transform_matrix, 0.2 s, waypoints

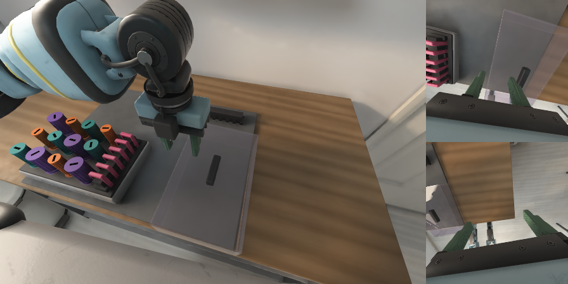R 411 -282 1083, 0 0 -100, 0 -100 0, 110. L 414 122 925, -1 1 -100, -6 -100 -1, 50. Base. Head 11 52. Camera 213 15 1220, 60 12 -79, 20 -98 0
right matrix: 1.000 0.000 0.000 0.411 0.000 -1.000 -0.001 -0.282 0.000 0.001 -1.000 1.083; gripper: 0.110
left matrix: 0.998 -0.058 -0.007 0.414 -0.058 -0.998 0.014 0.122 -0.008 -0.013 -1.000 0.925; gripper: 0.050
base: 0.000 0.000 0.000
head: 0.200 0.908

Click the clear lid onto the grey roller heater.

right matrix: 1.000 0.000 0.000 0.411 0.000 -1.000 0.000 -0.282 0.000 0.000 -1.000 1.083
left matrix: 0.998 -0.059 -0.007 0.402 -0.059 -0.998 0.009 0.075 -0.008 -0.009 -1.000 0.924
